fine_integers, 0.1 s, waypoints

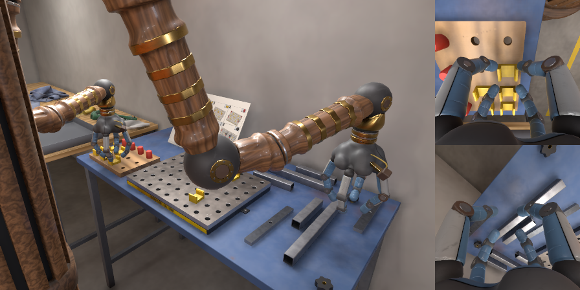R 574 -487 1005, 0 0 -100, 0 100 0, 59, tips 0 -40 179, 39 0 179, 0 40 179, -40 0 179. L 388 437 915, 0 0 -100, -71 -71 0, 61, tips 0 40 179, 40 0 179, 0 -40 179, -40 0 179. Base. Camera -163 -663 1454, 69 61 -39, 67 -74 1
57446,-48749,100505,1,-31395,-20,5945,0,-3951,17874,3947,1,17899,6,3953,17893,-3954,3,17893,38823,43741,91509,-29008,12057,36,6074,0,3995,17859,4015,-5,17891,-17,-4039,17875,-4029,-29,17861,0,0,0

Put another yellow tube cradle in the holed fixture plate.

57445,-48741,100513,1,-31405,-16,5963,0,-3972,17967,3970,1,17922,6,3999,17919,-4000,3,17919,38788,43759,89870,-29020,12059,27,6143,0,4003,17858,4004,-12,17896,15,-4138,17930,-4108,-30,17884,9,-20,-5
